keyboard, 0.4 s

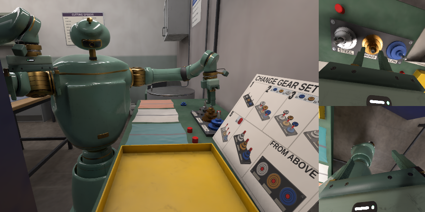R -401 102 556, 0 100 0, -81 0 -58, 110. L 261 211 850, 11 99 1, 4 1 -100, 38. Base. Camera 322, 0 26 97, 100 1 0

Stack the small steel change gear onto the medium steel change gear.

L> d17 r13 w75
